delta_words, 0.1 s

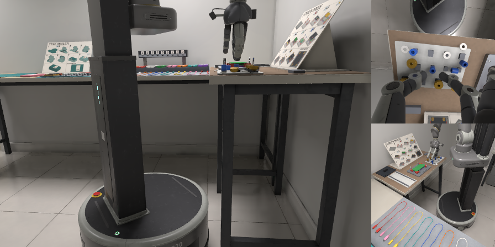R 191 -9 962, 1 100 3, 7 -3 100, 28, tips 0 -27 176, 30 124 157, 0 24 178, -30 122 159. Base. Camera 909, -1 26 97, 100 2 0

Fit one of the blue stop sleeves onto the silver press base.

R right 1 down 19 away 1 tipaway 0 open 1t500500500i500501500m500500500r500503497 B500500500
